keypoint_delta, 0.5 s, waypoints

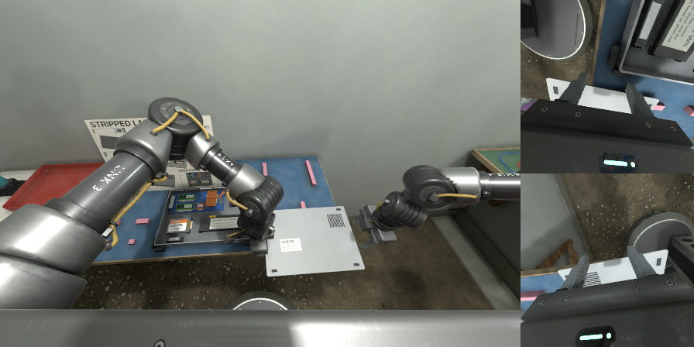R 350 617 243, -6 99 9, 7 10 -99, 70. L -2 620 216, 3 99 10, -7 -10 99, 70. Base. Head 0 50. Camera 641, 0 77 64, 100 0 0

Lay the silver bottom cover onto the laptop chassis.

R497512499499500500499501500 L509505500500500500501501500 E500500
